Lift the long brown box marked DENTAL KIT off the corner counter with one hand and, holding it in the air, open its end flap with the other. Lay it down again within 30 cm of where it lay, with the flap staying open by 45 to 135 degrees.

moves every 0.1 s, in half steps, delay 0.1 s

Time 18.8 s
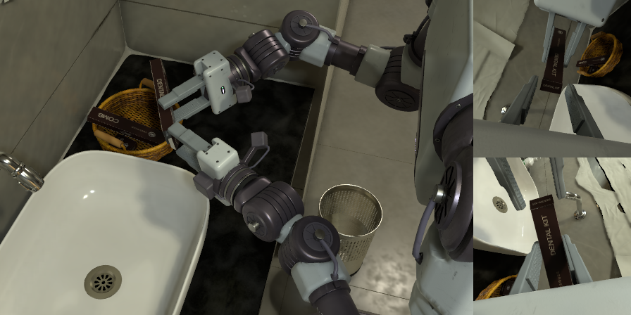C550 R470676426419516444484401496036e586671449 L478675414430509571517599504050e551676304

hold
R500500520494508498500 L514498486
R499504544488518492500 L528496472
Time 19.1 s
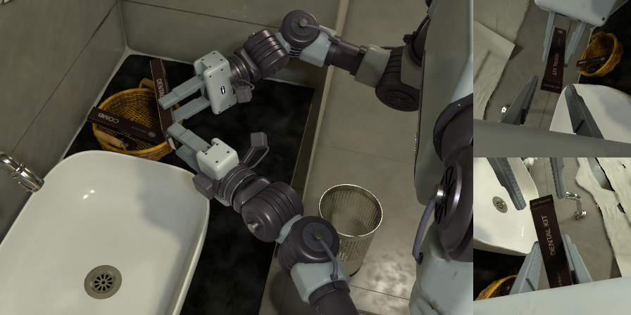C550 R470676427418515445483401497036e587672449 L478675413430509571517599504050e552675304

R503512574478536486500 L539494457
R507520594470552482500 L543492453
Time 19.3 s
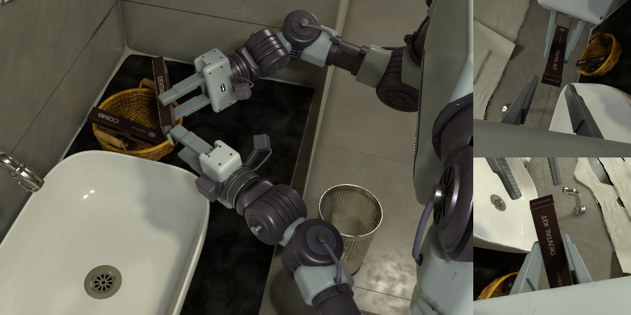C550 R470676431415516449480402503036e589672447 L481675411431509571517598503050e555675300

R514528616464564480500 L539494457
R518534628462570478500 L534494466
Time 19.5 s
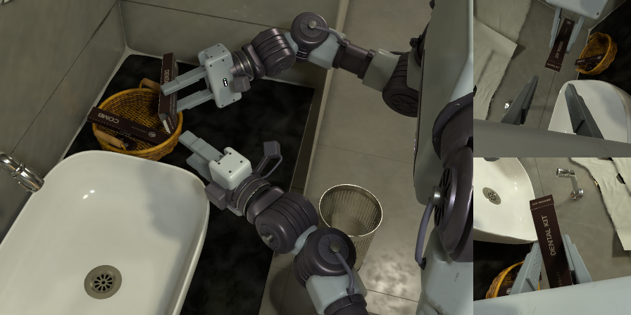C550 R471679444407517468475406522036e593674442 L486674405431509571517598504050e558674296

R522544640462574476500 L518496480
R526550642462576474500 L508498492
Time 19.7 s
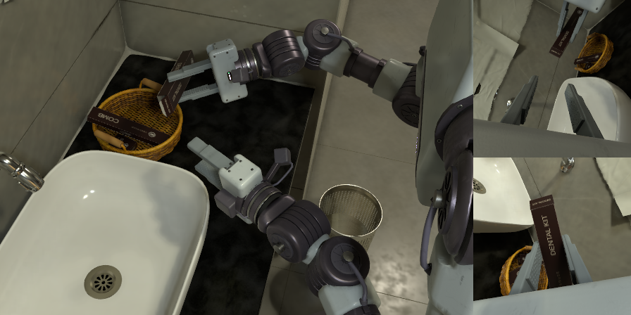C550 R473683457403522489475412540036e595675436 L488674403431509571517599503050e560674293

R530556644462576474500
R534562640462574472500
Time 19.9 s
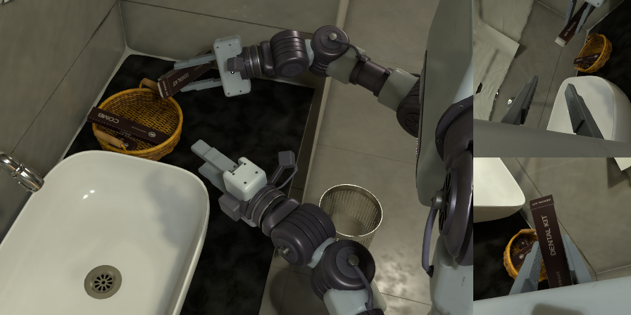C550 R474687468404528504478418552036e594676430 L488674403431509571517599504050e560674293

R536570634460574471500
R536574626456572471500
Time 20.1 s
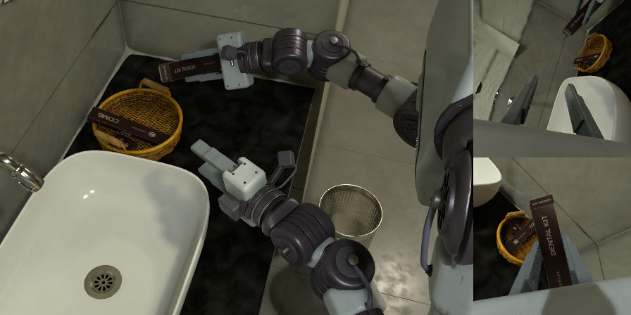C550 R477694482410538522486427567036e590676427 L488674403430509571517599504050e560674293

R533582608452566469500
R531588594446564469500
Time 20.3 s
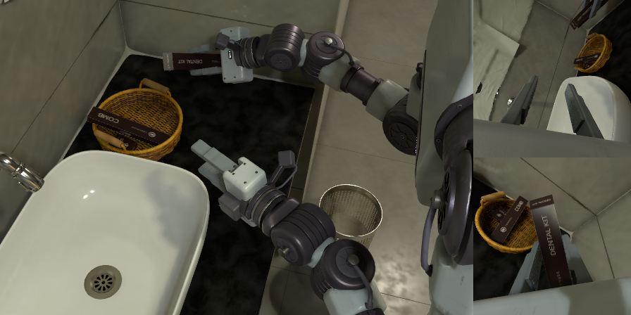C550 R481703496424554537499442582036e583676426 L488673403430509571517599504050e560674293

R527594570442558469500
R523596550440554469500
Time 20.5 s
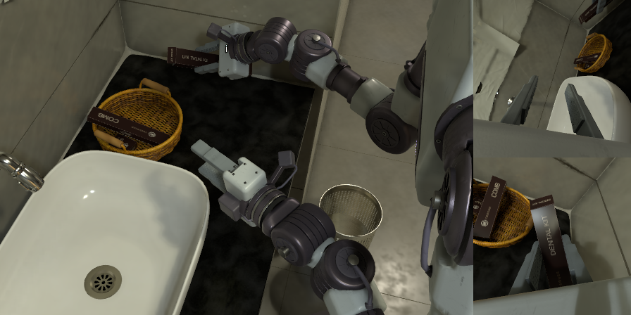C550 R484713504438568539511459590036e574675428 L488674403430509571517599504050e560674293

R516600526436548471500e399470543
R510598506438542475500e405464547
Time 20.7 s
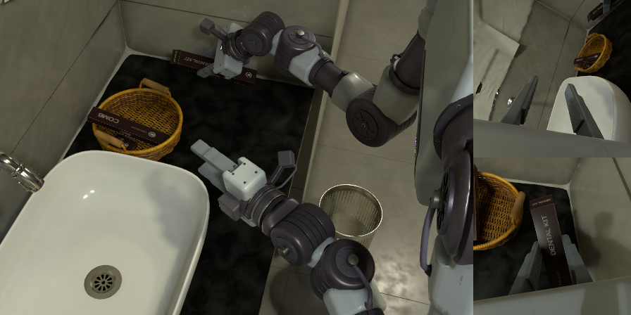C550 R485720507448578534520472594036e564673432 L488674403430509571517599504050e560674293

R504586488448532481500
R502570484462522484500
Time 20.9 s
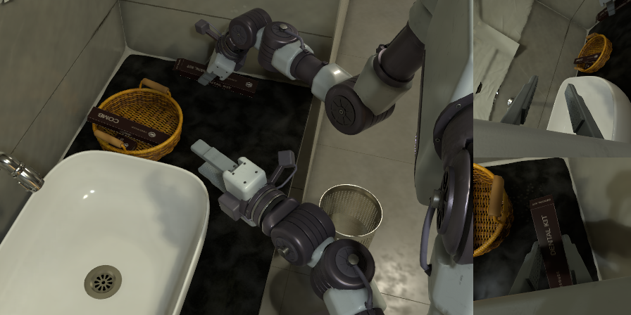C550 R485732507460590521533493594036e557669436 L488674403430509571517599504050e560674293

R502548486478512492500
R502532492
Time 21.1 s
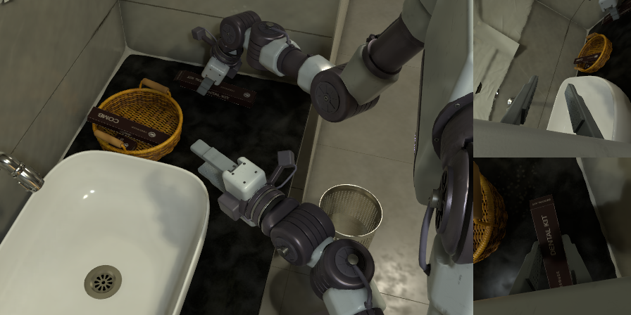C550 R485737505464592515537499593036e553667439 L488674403430509571517599504050e560674293

R502514498
hold
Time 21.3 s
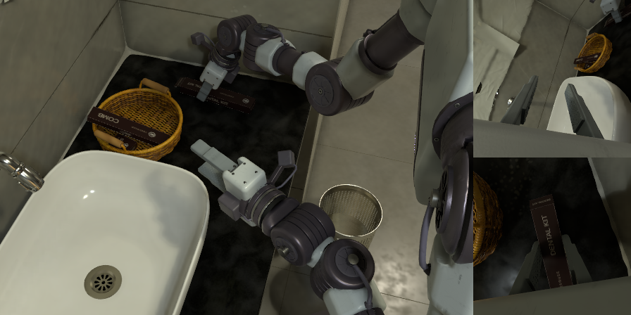C550 R485740505465593513538501593036e553667440 L488674403430509571517599504050e560674293

hold
L500500498
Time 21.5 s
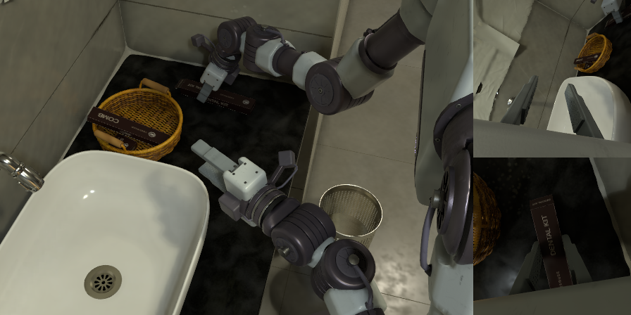C550 R486740505465593514538501593036e553667440 L488673403430509571517599504050e560674293

hold
R502500498500500500518
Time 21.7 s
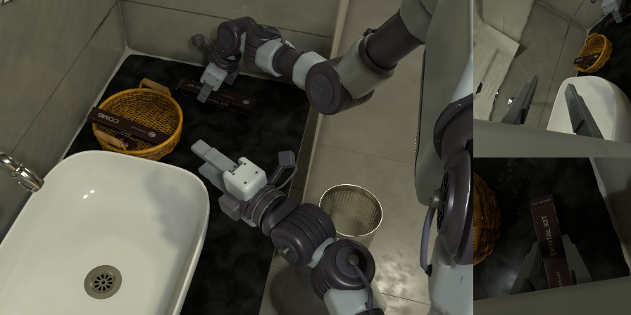C550 R485740505465593514538501593036e553667440 L488674403430509571517599504050e560674293

hold
hold
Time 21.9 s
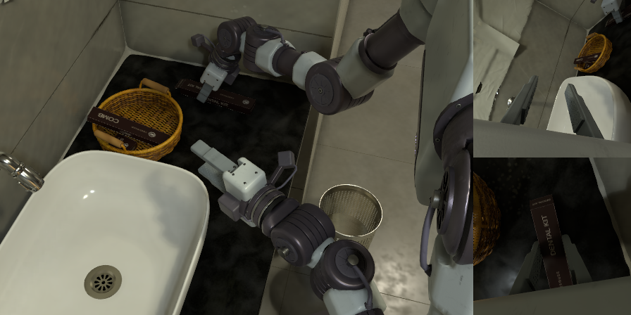C550 R486740505465593514538501593040e553667440 L488674403430509571517599504050e560674293

hold
hold
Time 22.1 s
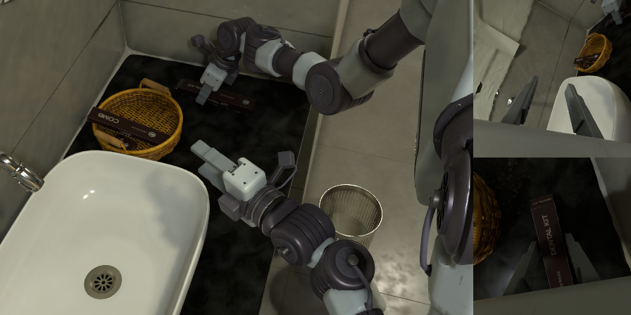C550 R485740505465593514538501593053e553667440 L488674403430509571517599504050e560674293

hold
R504492500500500500504
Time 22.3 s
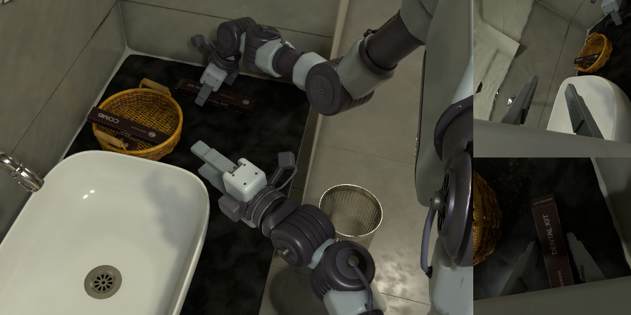C550 R485740505465593514538501593053e553667440 L488674403430509571517599504050e560674293

R510476498
R510450494500498500505e498506476
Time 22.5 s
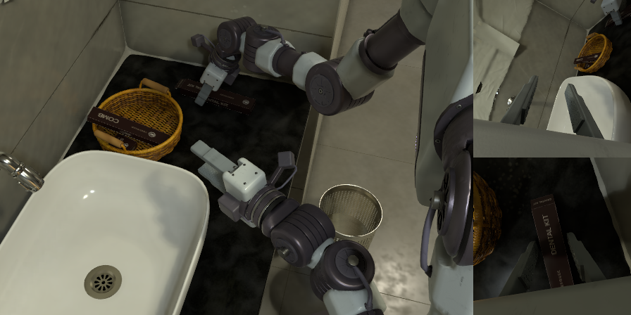C550 R486739505465593514538501592057e553667439 L488674403431509571517599504050e560674293

R506424494
R492410492
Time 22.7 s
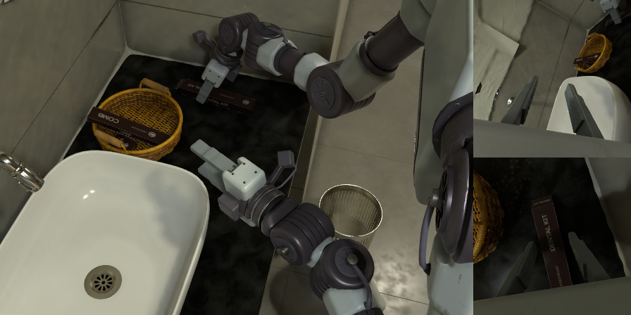C550 R487732504465593513537501593060e553668436 L488674403431509571517599504050e560674293

R474408498
R464420500
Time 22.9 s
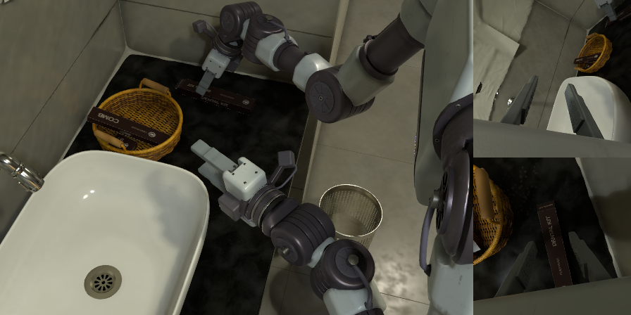C550 R485723504465593514537500593060e552668436 L488674403430509571517599504050e560674293

R468438502
R482464502
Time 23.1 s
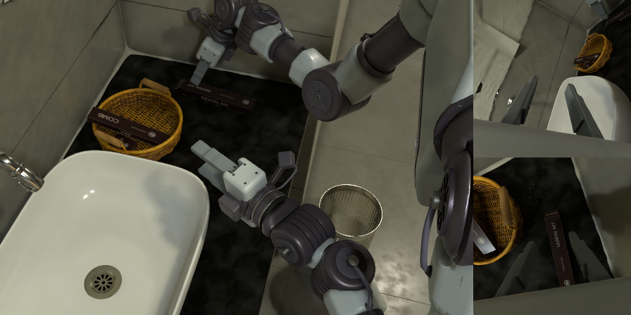C550 R482718504465593514537500593060e550666438 L488674403430509571517599504050e560674293

R492482500
R498492498
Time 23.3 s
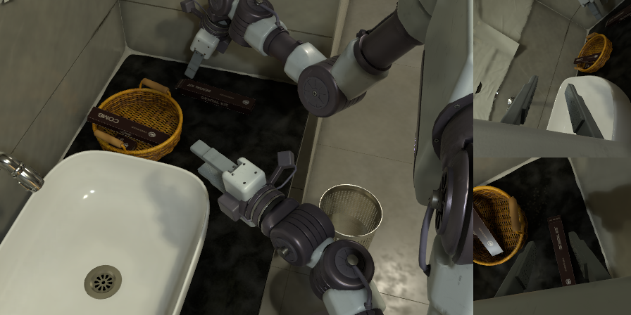C550 R480715505465593514537501593060e549666438 L488674403430509571517599504050e560674293

hold
hold
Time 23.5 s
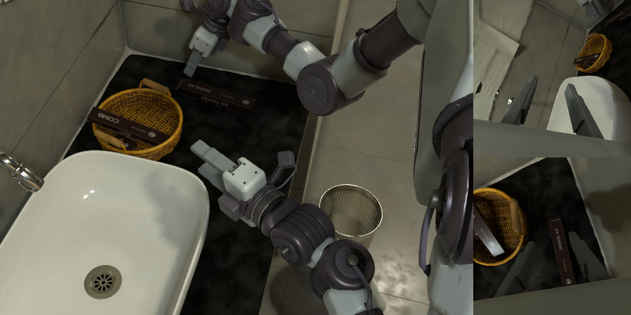C550 R480714505465593513537501593060e549666438 L488674403430509571517599504050e560674293

hold
hold
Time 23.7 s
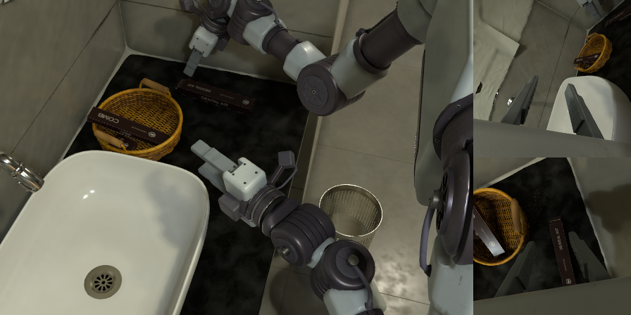C550 R480715505465593513537501593060e549666438 L488674403430509571517599504050e560674293

R502498498
hold
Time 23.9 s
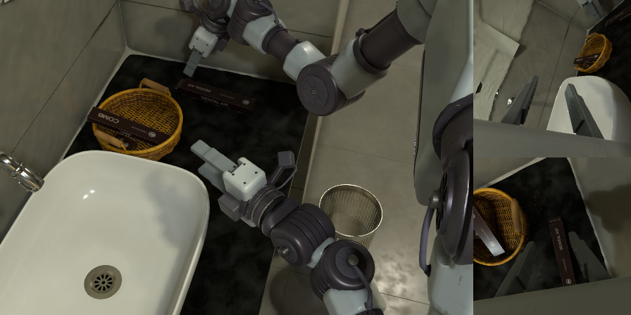C550 R480715505465593513537501593060e549666438 L488674403430509571517599504050e560674293

hold
hold
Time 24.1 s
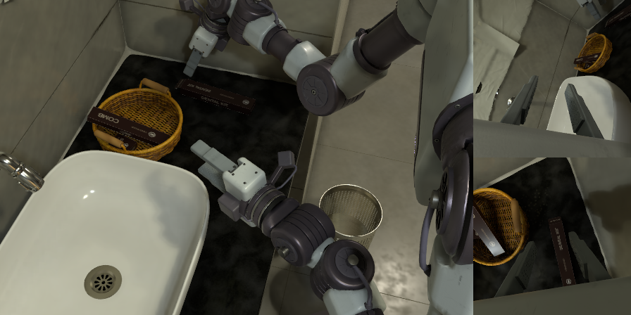C550 R480715505465593513537501593060e549666438 L488674403430509571517599504050e560674293

hold
hold
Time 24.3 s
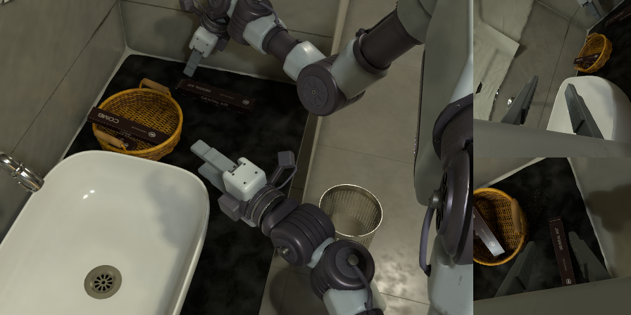C550 R480715505465593513537501593060e549666438 L488674403430509571517599504050e560674293

done
